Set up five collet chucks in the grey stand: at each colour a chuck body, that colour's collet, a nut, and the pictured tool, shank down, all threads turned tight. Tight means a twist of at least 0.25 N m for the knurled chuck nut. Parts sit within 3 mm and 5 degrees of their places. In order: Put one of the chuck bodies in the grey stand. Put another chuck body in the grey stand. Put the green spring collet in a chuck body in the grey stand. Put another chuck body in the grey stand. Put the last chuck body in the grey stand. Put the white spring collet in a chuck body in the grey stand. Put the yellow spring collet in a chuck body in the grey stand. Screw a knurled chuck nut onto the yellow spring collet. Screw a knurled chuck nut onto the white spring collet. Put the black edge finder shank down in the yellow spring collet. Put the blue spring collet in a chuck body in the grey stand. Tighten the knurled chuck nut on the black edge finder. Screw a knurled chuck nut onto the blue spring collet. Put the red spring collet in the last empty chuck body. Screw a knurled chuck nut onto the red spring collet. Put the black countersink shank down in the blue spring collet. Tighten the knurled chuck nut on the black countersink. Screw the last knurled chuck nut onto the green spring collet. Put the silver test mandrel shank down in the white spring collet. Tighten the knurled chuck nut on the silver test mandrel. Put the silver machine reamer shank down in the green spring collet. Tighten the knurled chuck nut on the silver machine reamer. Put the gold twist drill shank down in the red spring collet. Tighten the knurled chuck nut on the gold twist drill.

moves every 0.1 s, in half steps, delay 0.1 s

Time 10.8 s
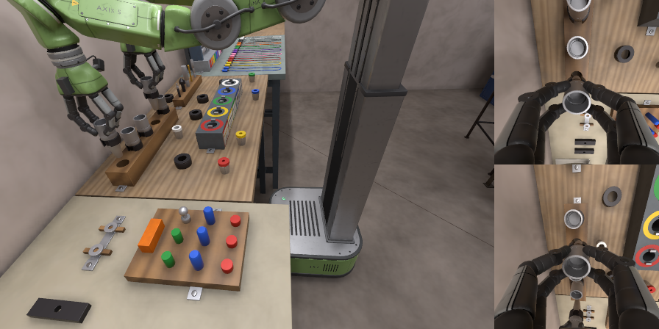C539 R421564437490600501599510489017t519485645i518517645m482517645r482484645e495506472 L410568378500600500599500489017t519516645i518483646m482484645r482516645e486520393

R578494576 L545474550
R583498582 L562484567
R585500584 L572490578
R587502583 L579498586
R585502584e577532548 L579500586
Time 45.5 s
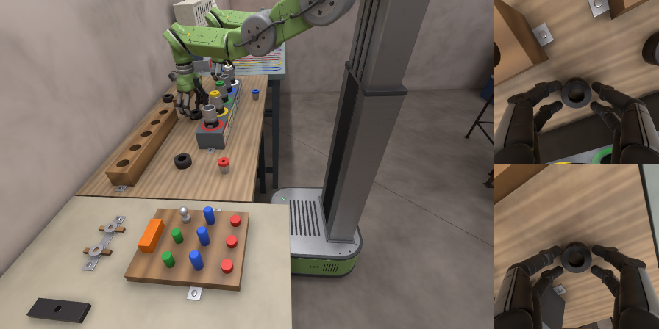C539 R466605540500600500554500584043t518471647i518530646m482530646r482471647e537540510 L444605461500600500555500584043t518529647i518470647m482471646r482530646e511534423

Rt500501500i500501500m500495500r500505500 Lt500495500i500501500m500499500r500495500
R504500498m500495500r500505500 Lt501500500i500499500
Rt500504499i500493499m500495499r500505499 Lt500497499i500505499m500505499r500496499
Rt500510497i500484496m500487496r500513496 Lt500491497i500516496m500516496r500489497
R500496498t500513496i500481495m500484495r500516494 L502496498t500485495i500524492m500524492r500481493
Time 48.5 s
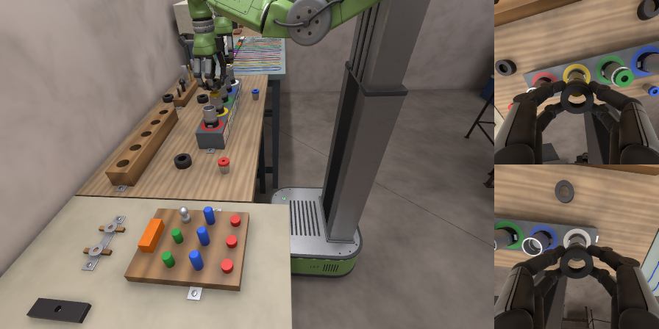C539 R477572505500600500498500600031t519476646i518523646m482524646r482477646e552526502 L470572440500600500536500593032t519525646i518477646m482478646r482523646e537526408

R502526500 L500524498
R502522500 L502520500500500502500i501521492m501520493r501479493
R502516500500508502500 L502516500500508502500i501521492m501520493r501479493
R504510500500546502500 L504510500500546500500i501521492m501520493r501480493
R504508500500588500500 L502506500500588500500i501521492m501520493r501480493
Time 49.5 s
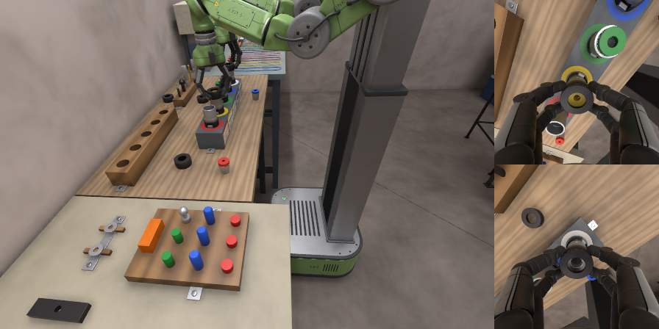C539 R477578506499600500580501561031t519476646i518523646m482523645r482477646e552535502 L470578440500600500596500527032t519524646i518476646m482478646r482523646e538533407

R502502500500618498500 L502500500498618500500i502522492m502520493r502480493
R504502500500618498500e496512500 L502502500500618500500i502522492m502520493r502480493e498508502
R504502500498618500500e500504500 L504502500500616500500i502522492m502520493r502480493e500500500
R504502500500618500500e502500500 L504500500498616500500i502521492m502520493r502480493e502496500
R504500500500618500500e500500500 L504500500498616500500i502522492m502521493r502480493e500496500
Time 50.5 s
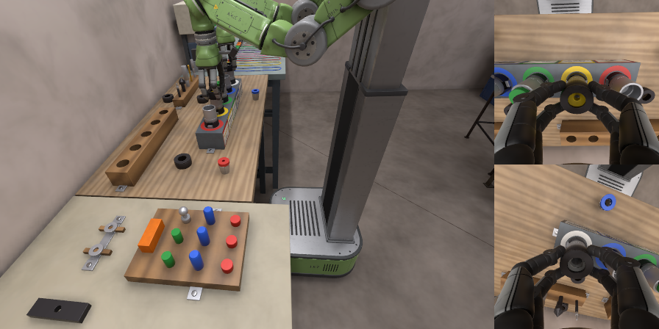C539 R477579506500600500514500401031t519476646i518523646m482523645r482477646e551538502 L470578440500600500475500403032t519524646i518476646m482477646r482523646e537537408

R504500500500616500500 L502500498500616500500i502522492m502521492r502480493e498502500
R504500500498616500500e500502500 L502500498500616500500i502522492m502521492r502480493
R504500498498616500500e502498500 L502500498500616500500i502522492m502521492r502480493e500498500
R504500498500618500500e502496500 L502500498500616502500i502522492m502521492r502480493e500494500
R504500498500618500500t499515495i501478492m501479493r501520493e500498500 L502500498500616502500i502522492m502521492r502480493
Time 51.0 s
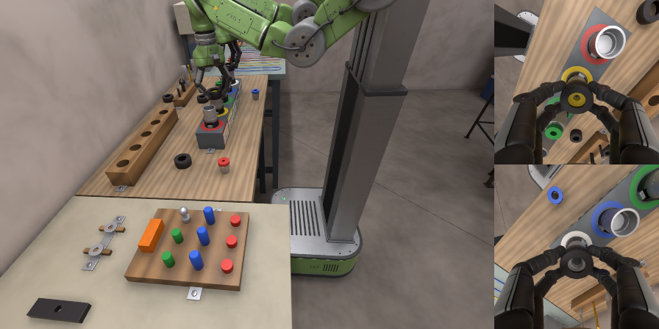C539 R477579506500600500422500438031t519476646i518523646m482523646r482477646e551539502 L470578440500600500404500473032t519524646i518476646m482478646r482523646e536538408

R504500498500616500500 L502500498500616500500i502522492m502521492r502480493e500502500
R504500498500616500500e500500500 L502500498500616500500i502522492m502521492r502480493
R502500498500616500500 L502500498500616500500i502522492m502521492r502480493
R504500498500608500500 L502500498500608502500i502522492m502521492r502480493
R504500498500570500500 L500500498500570500500i502522492m502521492r502480493
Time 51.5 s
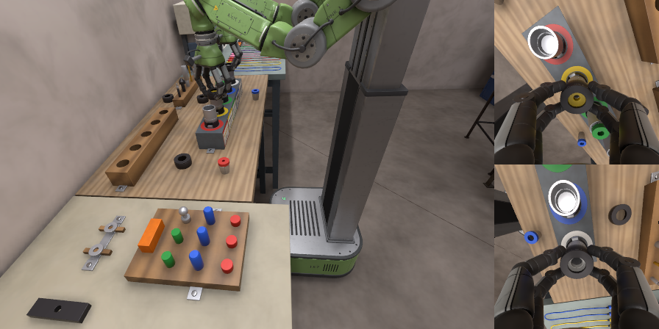C539 R477579506500600500407500537031t519476646i518524646m482524646r482477646e551539502 L470579440500600500428500569032t519524646i518477646m482478646r482523646e536539408

R502500498500528500500 L500500500500528500500i503522492m502521492r503480493
Li503522492m503521492r503480493
Li503522492m503521492r503480493
L502498498500500500500i503522492m503521492r503480493
Li503522492m503521492r503480493
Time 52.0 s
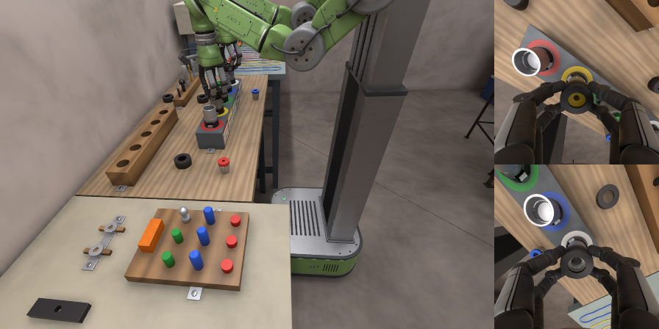C539 R477579506500600500423500564031t519476646i518524646m482524646r482477646e550541502 L470579440500600500453500588032t519524646i518476646m482478646r482523646e536540408

Li503522492m503520493r503480493
Li503522492m503521492r503480493
Rt500513496i501480493m501482494r501517495 L502500500t499487496i502519494m502518494r502483494
R504500498500502500500t500505499i500492498m500492498r500507498 Lt500494499i501508498m501508498r501493498
R504500498500504500500t500499500i500501500m500501500r500499500 L502500500500502500500t500501500i500499500m500500501r500501500
R502494500 L500496500500504500500t500501500m500499500r500501500
R502488500500498500500t500498500i500501500m500501500r500498500 L500490500500500500500t500502500i500499500m500499500r500501500
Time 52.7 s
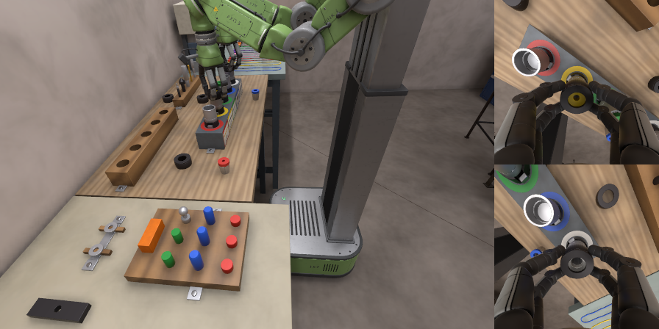C539 R477579506500600500424500565035t519475646i518526646m482526646r482476646e550541502 L470578440500600500454500589035t519526646i518475646m482476646r482525646e536540408

R502488500500464500500t500498500i500501500m500501500r500498500 L500490500500462500500t500502500i500499500m500498499r500502500
R502492500500420500500t500497500i500502500m500502500r500498500 L502492500500418500500t500503500i500498500m500498499r500503500
R502496500500392500500r500498500 L502496500500392502500t500501500
R502500500500384502500t500499500 L502498500500386502500
R502500498500384502500i500501500m500501500r500498500 L502500500500384500500
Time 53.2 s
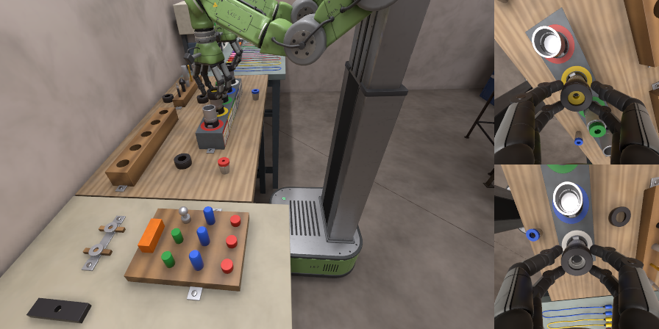C539 R477577506500600500401500513041t519472646i518528646m482528646r482473646e550537502 L470577440500600500413500549041t519529646i518472647m482473646r482528646e536537408

R502500500500384500500t500499500i500501500m500501500r500498500 L502500500500384500500t500501500i500499500m500498501r500501500
R502498500500384500500m500501500 L502500498500384500500
R502498500500384500500i500501500m500501500 L502498498500384502500i500499500m500498501
R502498498500384500500r500499500 L502498500500384502500i500499500r500501500
R504500498502384500500t499499500m500501500 L504498500502384500500m500499500
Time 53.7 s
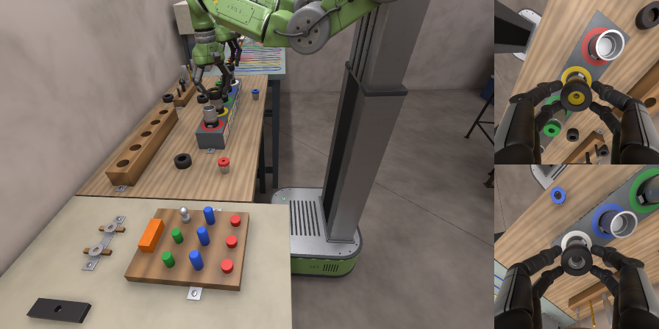C539 R477577506500600500439500420043t519471646i518529646m482529646r482471646e552533502 L469577440500600500414499449042t519529646i518471647m482471647r482529646e538530408

R502498500500386502500 L502500500502386500500i500499500r500501501e502494500
R502498500500386502500e504492500 L502500500500386500500e500504500
R502498500500384500500 L502498500500384500500e500508500
R502500500502384500500e500502500 L502498500500384500500
R502500500500384500500e498506500 L500498500500384500500e500498500
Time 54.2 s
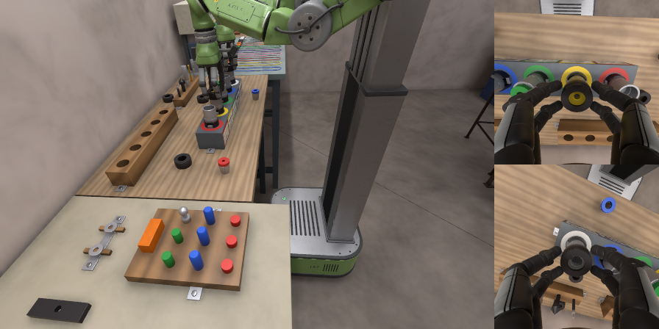C539 R477577506500600500538500408044t518470646i518529646m482530646r482471646e553529502 L470577440500600500500500400043t519529646i518470647m482470647r482530647e538529407

R502500500500384500500 L502502500500384500500e500506500
R502498500500384500500e500500500 L502498500500384502500
R502498498500384502500e500506500 L504498498500384500500e502498500
R502500498500384502500 L504500498500384500500e500500500
R502498500500384500500e500498500 L500498500500384502500e500502500
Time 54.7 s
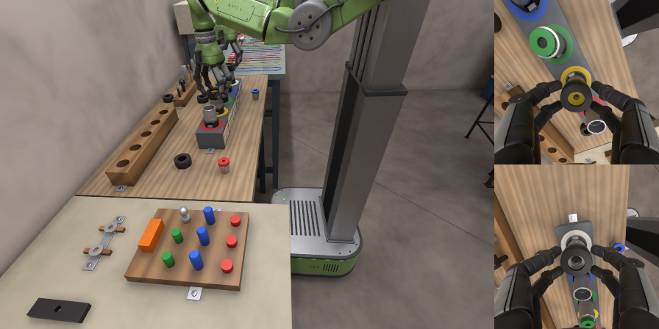C539 R477577505500600500599500486044t518470646i518529646m482530646r482471646e553530502 L470577440500600500587500450043t519529646i518470647m482470647r482530647e538528407

R502498500500386500500e498508500 L502498500500384502500e500502500
R502500500502386500500 L504500500502384500500e500504500
R502498500500384502500e502500500 L502498500502384500500
R502498500500384500500e500506500 L502500500500384500500e500498500
R504500500500384500500 L502502498500384500500
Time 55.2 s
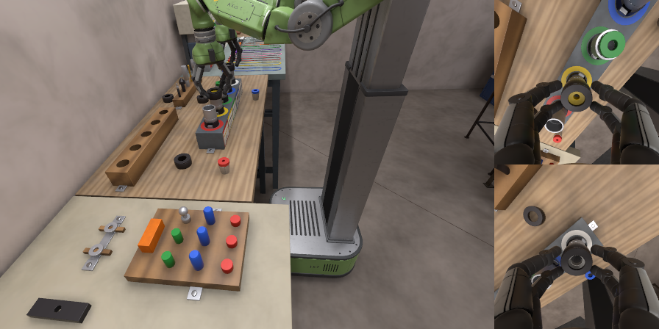C539 R477577506500600500562500578044t518470646i518529646m482530646r482471646e553529502 L470577440500600500587500550043t519529646i518470647m482470647r482530647e538528407

R502498500500386500500t500501500i500499500m500499500r500501500e500498500 L500496500500388502500t499499500i500502500m500502500r500498500e500502500
R502498500500420500500t500504500i500495500m500496500r500504500 L502498500500420500500t499495500i500505500m500505500r500494500
R502498500500462500500 L504498500500462500500
R502498498t500504500i500495500m500496500r500504500 Lt500495500i500505500m500505500r500494500
R502500498500502500500t500499500i500501500m500496500r500504500 L502500500500502500500t500499500i500502500m500502500r500497499
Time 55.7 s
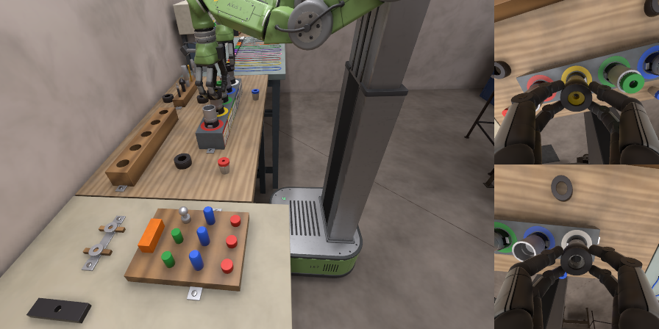C539 R477577506500600500498500600038t518473646i518526647m482526646r482473646e553529502 L470577440500600500536500593036t518526647i518474647m482473647r482526647e538528407

R502500500500538500500m500496500 L502500500500538500500t500493498i500511497m500511497r500489496
R502500500500582500500t500504499i500492498m500494499r500505499 L502500500500582500500t500487496i500519494m500520494r500481493
R502500500500608500500t500511497i500484495m500487496r500513496 L502500500500608500500t500489497i500517495m500517495r500484495
R500498500500614502500t500516495i500477492m500479492r500520492 L502498500500616500500t500489496i500518494m500518494r500483494
R502498500500616500500t500516495i500477492m500478492r500522492 L502498500500616500500t500487495i500520493m500520493r500481493
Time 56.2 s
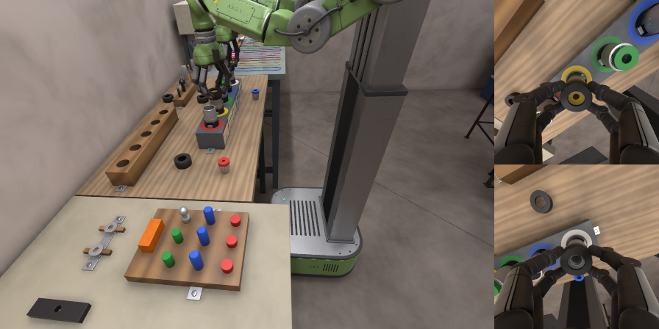C539 R477577506500600500554500584034t518474646i518524646m482523646r482477646e552532502 L470577440500600500581500558032t519523646i518476646m482476646r482523646e538530407

R502498500500616500500m500480492 L502498500500616500500t500486495i500522492m500522492r500478492
R502498500500616500500m500480493r500521493 L502498500500616500500
R502498500500616500500 L502498500500616500500
R502498500500616500500e498498500 L502498500500616500500
R502498502500616500500 L502498500500616500500
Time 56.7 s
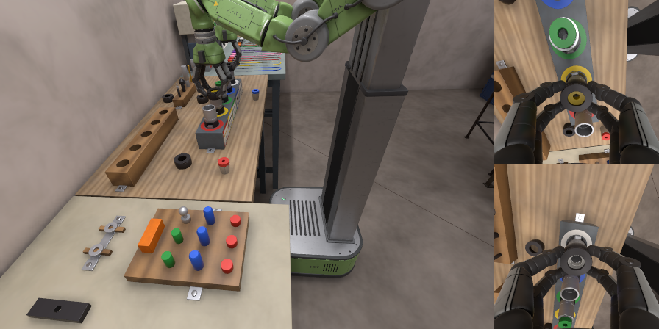C539 R477577505500600500600500496033t518475646i518524646m482522646r482477646e551538502 L470577440500600500591500459031t519523646i518476646m482476646r482523646e537534408

R504498502500616500500e500492500 L502498500500616500500e496504502
R504498502500618500500 L502498500500616500500
R504498500500616500500e498496500 L502498500498616500500e500496500
R502498500500616500500e498498500 L502498500498616500500
R504498500500616500500e500494500 L502498500500616500500e500498500
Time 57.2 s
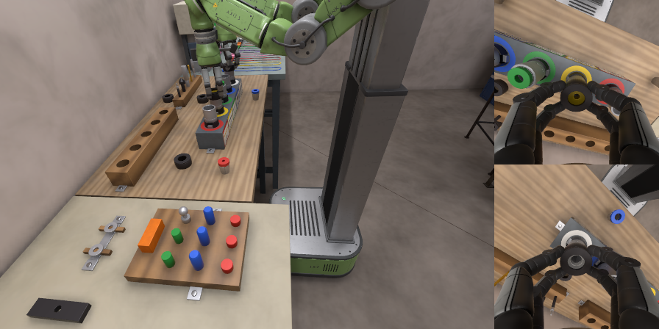C539 R477577505500600500547500412033t518475646i518524646m482522646r482477646e551537502 L470577440500600500510500401031t519523646i518476646m482476646r482523646e536536408

R504498500498616500500 L504498500500616500500e502496500
R504498500498616500500e498500500 L504498500500616500500e502494500
R504498500500616500500e500498500 L504498500500616500500e500500500
R504498498500616500500e500496500 L502498500500616500500e500502500
R506498498500616500500e498500500 L504498500500616500500e500502500
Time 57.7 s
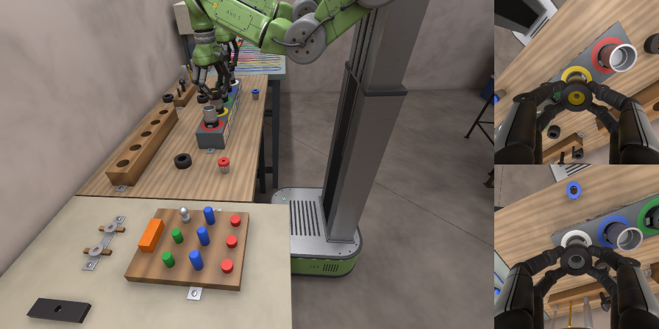C539 R477577506499600500447500415033t518475646i518524646m482522646r482477646e551537502 L469577440500600500419500441031t519523646i518476646m482477646r482523646e537536408

R506498498498616500500e498500500 L504498500500616500500e500500500
R504498498498616500500e498498500 L502498500500616500500
R504498498498616500500e500498500 L504498500500616500500e500504500
R504498498500616500500e500498500 L504498500500616500500t499486495i501522492m501521492r501479493e502498500
R504498498500616500500 L502498500500616500500
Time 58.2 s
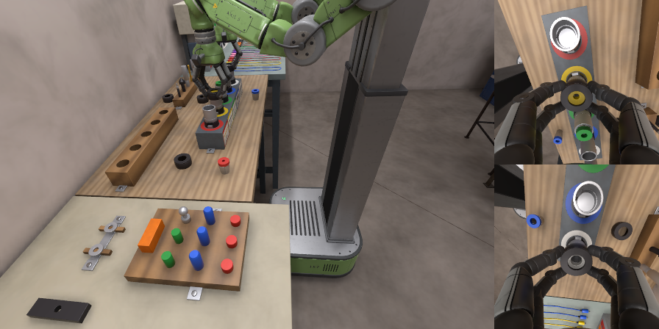C539 R477577506500600500400500502033t518475646i518524646m482522646r482477646e551537502 L470577440500600500408500540031t519523646i518476646m482477646r482523646e536537408

R504498498498614500500e496508500 L502498500500614500500
R502498498498578500500 L502498500500580500500e498508500
R502498498500534500500 L502498500500534500500
Lt499487496i501520493m501519493r501481494
Lt499489496i501518494m501517494r501483495
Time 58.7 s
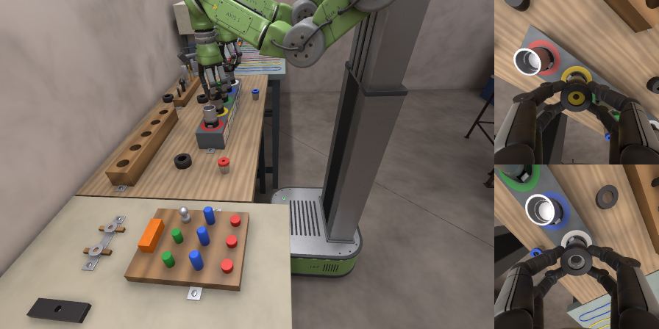C539 R477577506500600500423500564033t518475646i518524646m482522646r482477646e550538502 L470578440500600500453500588031t519523646i518476646m482476646r482523646e536538408

Rt500513496i500481494m500483494r500517494 L502498498500500500500t499491497i501515495m501514495r501486496
R504498498500502500500t500505499i500492498m500493498r500507498 L502498498500502500500t500496499i500506499m500506499r500494499
R504498498500504500500t500499500i500501500m500501500r500499500 L502498500500504500500t501500500i500499500m500500501r500499500
R502496498t500499500 Lt500501500m500499500r500501500
R502496498500498500500t500498500i500501500m500501500r500498500 L504496498500500500500t500502500i500499500m500499500r500501500
R502496498500462500500t500498500i500501500m500501500r500498500 L504496498500464502500t500502500i500499500m500498500r500502500
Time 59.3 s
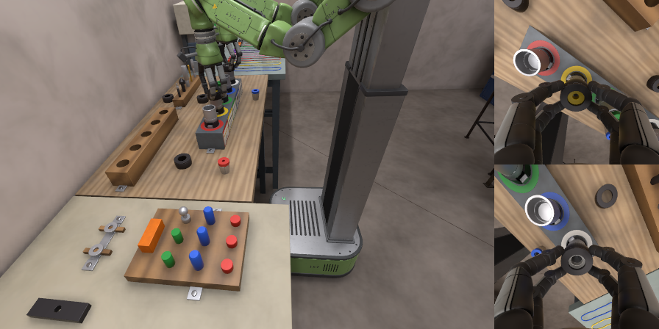C539 R477577506500600500424500565037t519474646i518527646m482525646r482476646e550538502 L470577440500600500454500589036t519525646i518474647m482474647r482525647e536538408

R502496498500418500500t500497500i500502500m500501500r500498500 L502498498500418502500t500503500i500497500m500497500r500503500
R502496498500392500500t500499500m500501500r500498500 L502498500500392500500t500503499m500497499r500503499
R502498500500386500500 L502498500500384500500m500498499
R502500500500384500500 L502500500500384500500t500501500r500502500
R502500500500384500500 L502500498500384500500
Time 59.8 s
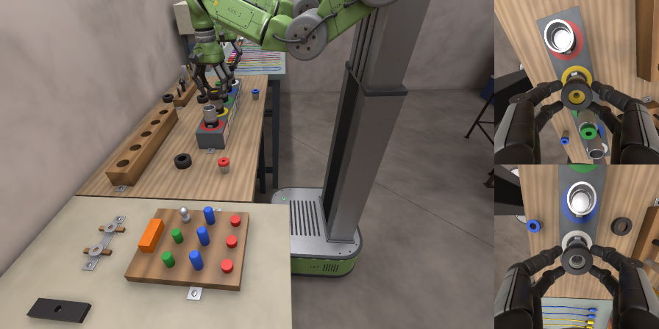C539 R477577506500600500400500492041t519472646i518528646m482527646r482473646e551535502 L470577440500600500405500530042t519529645i518471647m482471646r482528646e537534408

R502500500500384500500m500500499 L502498498500384502500t500501501m500499501r500502501
R502498500500384500500 L502498500500384502500
R504498500500384502500e502490500 L502500500502386500500i500499500e504486498
R504498498500386502500 L502498500502386500500e502496500
R502500500500384500500e504492500 L502498500500384500500e500500500
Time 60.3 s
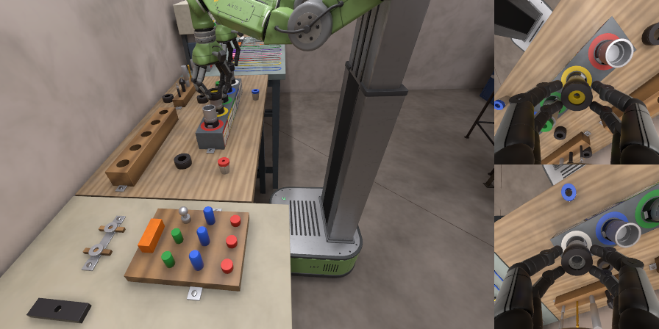C539 R477577506500600500457500410041t519472646i518529646m482527645r482473646e552531502 L470577440500600500426500433044t519530646i518470647m482470647r482530647e538528407

R502498500500384500500e498498500 L502498500500384500500e500500500
R502500500500384500500r500501500e498506500 L502502500500384500500e500502500
R502498500502384500500e498506500 L502500500500384500500e500500500
R502498500502384500500e498506500 L502498500500384500500e502498500
R502498498500384500500e498506500 L502498498500384500500e502500500
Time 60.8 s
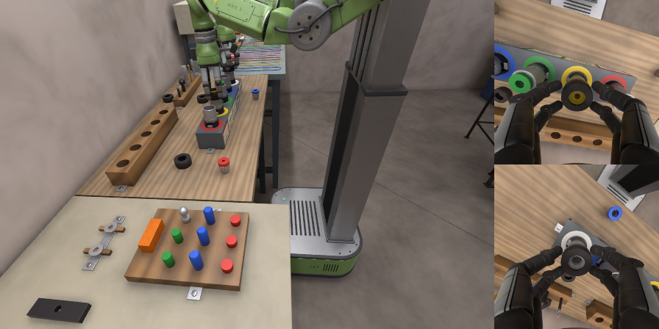C539 R477577506500600500556500417041t519472646i518529646m482527645r482473646e552530502 L470577440500600500521500402044t519530646i518470647m482470647r482530647e538529407

R502498498500384500500 L502498498500384500500e502504500
R502498500500384500500 L504498500500384500500
R502498500500384500500e504490500 L502498500500384502500e502500500
R504500500500384502500m500501501r500499500e502506500 L504500500500384502500
R504498498500384502500r500498500 L502498500500384500500e500506500
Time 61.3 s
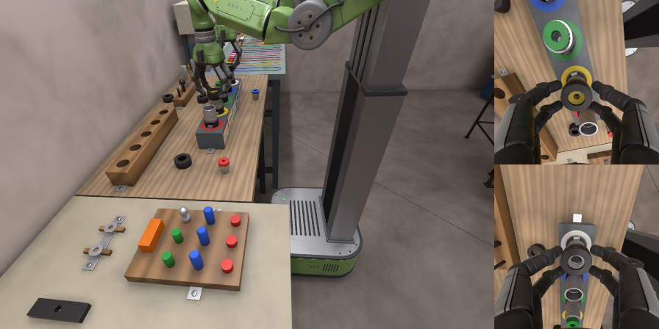C539 R477577506500600500600500507041t519472646i518529646m482527645r482473646e552529502 L470577440500600500595500469044t519530646i518470647m482470647r482530647e538528407

R502498500500386500500e500498500 L502498500502386500500e498504500
R502500500500386500500t500499500i500501500m500501500e498504500 L502500498500386500500e500502500
R502498500500384500500 L502498498500384500500e500502500
R502498500500384500500e500498500 L502498500500384502500
R502500500500386500500t500501500i500499500m500499500r500501500e498508500 L502500500500386502500t499499500i500502500m500502500r500498500e502496500
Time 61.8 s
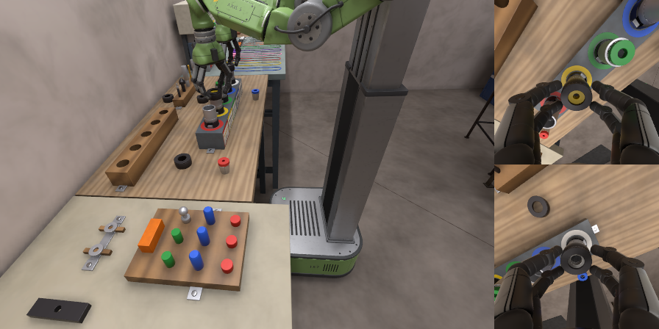C539 R477577506500600500544500590042t519471646i518529646m482529646r482471646e553529502 L470577440500600500575500566044t519530646i518470647m482470647r482530647e538529407

R502500500500420500500t500504500i500495500m500496500r500504500 L504500500500420500500t499495500i500505500m500506500r500494500
R502498500500462500500 L502498500500462500500
Rt500504500i500495500m500496500r500504500 Lt500495500i500505500m500506500r500494500
R502498500500502502500t500499500i500501500m500496500r500504500 L502500500500502500500t500498500i500502500m500501500r500499500
R502498498500538502500t500503499i500494498m500495499r500505499 L502498500500538500500t500495499i500508498m500509498r500491498
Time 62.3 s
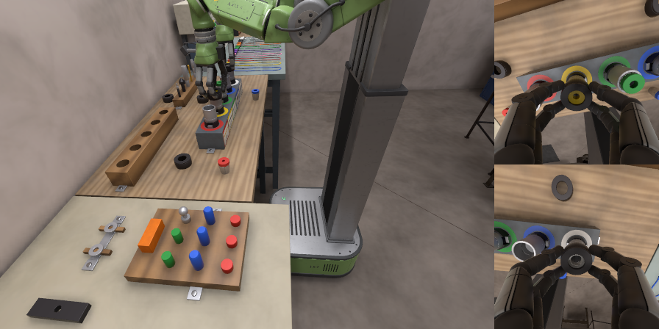C539 R477577506500600500498500600037t519474646i518526647m482525646r482474646e553529502 L470577440500600500537500593036t518526647i518474647m482475647r482525647e538527407

R502500498500582500500t500510497i500485495m500487496r500513496 L502500500500582500500t500489497i500517495m500518494r500482494
R502500500500608500500t500512497i500482495m500485496r500514496 L502500500500608500500t500484494i500524491m500525490r500475490
R502498500500614500500t500513497i500481495m500484495r500516495 L502498500500614500500m500523491r500477491
R502498500500616500500t500514496i500480493m500482494r500518494 L502498500500616500500t500486495
R502498500500616500500t499515495i500478492m500481493r500520493 L502498500500616500500
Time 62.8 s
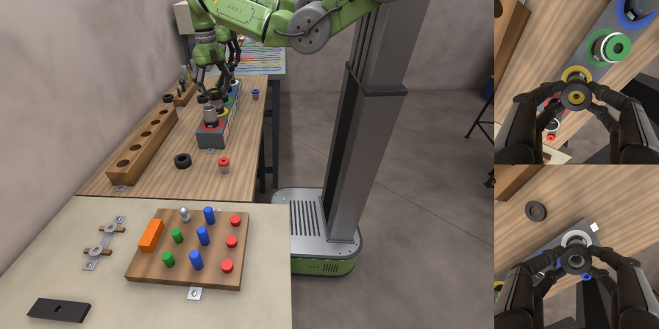C539 R477577505500600500577500564033t519475646i518524646m482523646r482477646e552534502 L470577440500600500595500530031t519523646i518476646m482477646r482523646e538531407

R502498500500616500500 L502498500500616500500
R502498500500616500500e496508500 L502498500500616500500
R502498500500616500500e498500500 L502498500500616500500e496510502
R504498502500616500500e500498500 L502498500500616500500e498500500
R504498502500616500500e500498500 L502498502500616500500e500494500
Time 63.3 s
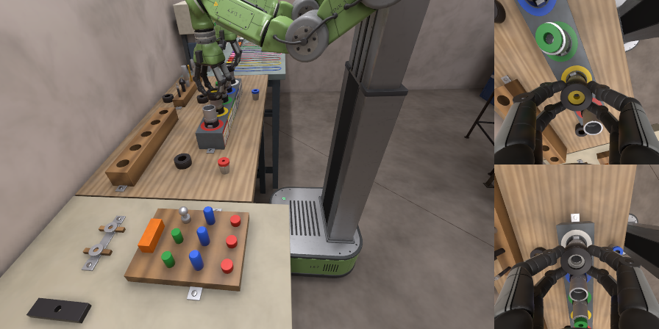C539 R477577505500600500594500466033t519475646i518524646m482522646r482477646e551537502 L470577440500600500574500433031t519523646i518476646m482477646r482523646e537534408

R504498500500616500500e500500500 L502498502500616500500e498494500
R504498500500616500500e498502500 L504498500498616500500e498494500
R504498500498616500500e498500500 L504498500500616500500
R504498500498616500500e500496500 L504498500500616500500e496508502
R504498500500616500500e500496500 L504498500500616500500e498502500
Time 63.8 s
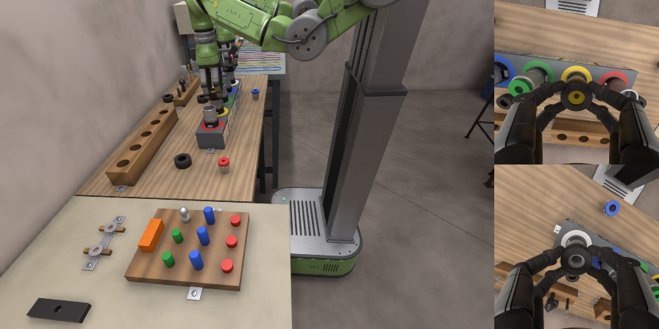C539 R477577505500600500528500404033t519475646i518524646m482522646r482477646e551537502 L469577440500600500489500401031t519523646i518476646m482477646r482523646e537534408

R504498500500616500500e500498500 L504498500500616502500e500494500
R504498500500616500500 L504498500500616502500
R504498500500616500500e498500500 L504498500500616500500
R504500500500616500500e500496500 L502498500498616500500e494508502
R504498498498616500500e500498500 L502498500500616500500e498498502
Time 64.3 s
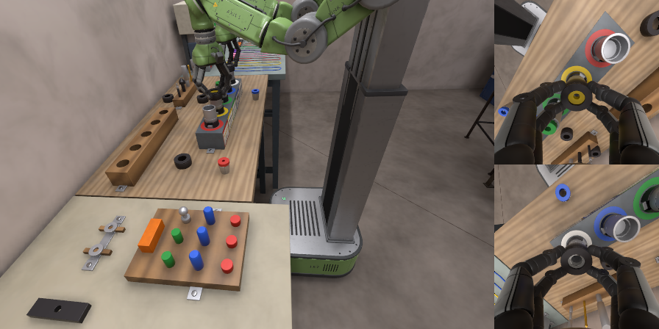C539 R477577506500600500431500428033t519475646i518524646m482522646r482477646e551537502 L469577440500600500409500459031t519523646i518476646m482477646r482523646e537536408

R504498498498616500500e500502500 L504498500500616500500
R504498500500616500500e500500500 L504498500500616500500e498502500
R504498500500616500500e500500500 L502498498500616500500e500496500
R504498498500616500500 L502498498500616500500
R504498498500614500500 L504498498500614502500
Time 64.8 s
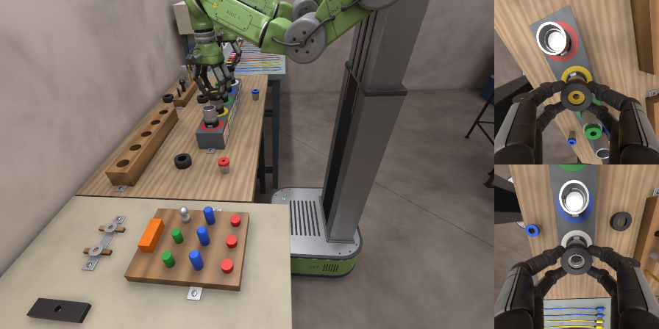C539 R477577506500600500403500523033t519475646i518524646m482522646r482477646e551537502 L470578440500600500419500558031t519523646i518476646m482477646r482523646e536536408

R502498498500578500500 L502498500500580502500
R502498498500534500500 L502498500500534500500
Rt500514496i500480494m500483494r500517494
Rt500511497i500484496m500487496r500514496
Rt500510497i500485496r500513496 Lt499488496i501519494m501519494r501481493
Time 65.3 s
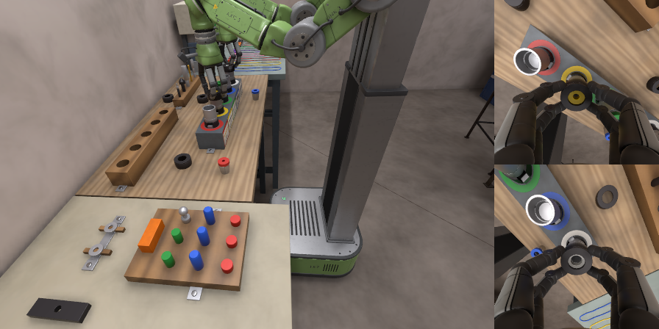C539 R477577506500600500423500564033t519476646i518524646m482523646r482477646e550540502 L470578440500600500453500588031t519523646i518476646m482477646r482523646e536538408

R504498498500498500500t499504499i500493499m500494499r500505499 Lt500495499i500508498m500508498r500492498
R502498498500496500500t500499500i500499500m500499500r500499500 L502498498500496500500t500501500i500499500m500499500r500501500
Ri500500499m500501500 L502496498t500501500
R504496498t500498500i500501500r500498500 L502494498t500502500i500499500m500499500r500502500
R510482495500496500500t500498500i500501500m500502500r500498500 L502478500t500502500i500498500m500499500r500502500
R518468493500490500500t500496500i500503500m500503500r500496500 L502458500500498500500t500504500i500496500m500496500r500505500
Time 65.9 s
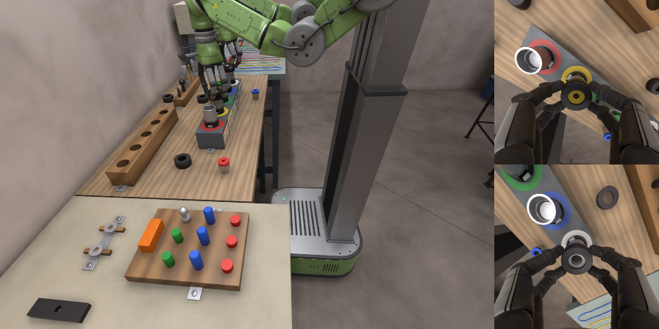C539 R477577506500600500422500563037t519474646i518527647m482525646r482475646e550539502 L470577440500600500451500587036t519526646i518474646m482475647r482525647e536538408

R534468490500484500500t500498500i500502499m500503499 L496448506500482500500t500504500i500495500m500495500r500505500
R547480487500476500500t499500500i500500499m500501499r500499500e520490499 L487452515500464502500i500497500e482452509
R559492483500470500500t499500500m500502500r500499500 L475468527502438502500
R565502482500466500500i500500501r500499500 L466488536502418502500t499499500i500502500m500502500r500498500
R565516484500468500500t500499500i500501500r500498500 L460504542502404500500t499493500i500507500m500508500r500492500
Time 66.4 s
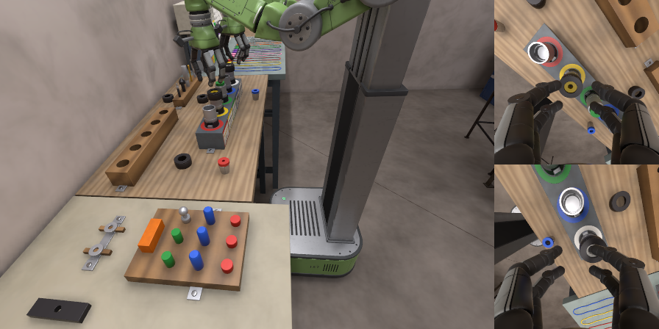C539 R486571503499600500413500549042t518471646i518529646m482528646r482472646e558537502 L467567443499600500431499572045t519530646i518469647m482470647r482531647e532528410

R559526483500470498500 L456510546502396502500t500492500i500508500
R553546485500474498500m500501500 L454516547502394502500t500496500i500507499m500506499r500494499
R549564485500476498500 L454516547502394502500i500501500m500501500r500499500
R539574488500480500500 L454516547504392502500t500496500i500504500m500504500r500496500
R526576493500486500500 L457516548504392502500t500495499i500506499m500506499r500494499
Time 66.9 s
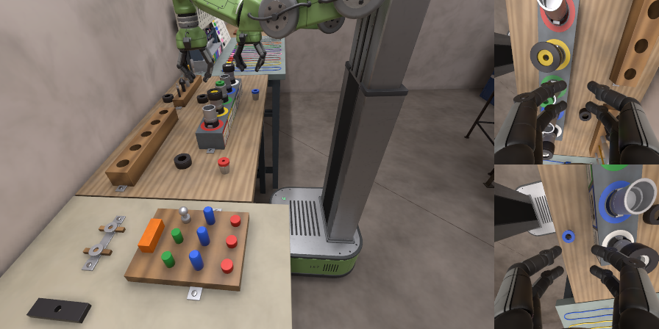C539 R501581499500600500403500524044t518470646i518530646m482529646r482470646e574542504 L455570455499600500401499489031t518524646i518477646m482477646r482523646e521522417

R514564495 L456516546504392502500t500499500i500500501m500501500r500499500
R506548498 L456516546504392502500t500499500i500501500m500501500r500499500
R502526498 L454518547504392502500t500494498i500509497m500509497r500491497e458488532
R502510500 L454518547506392502500t500501500i500501500m500500501r500500501
L456516546506392502500t500495499i500509498m500508498r500492498
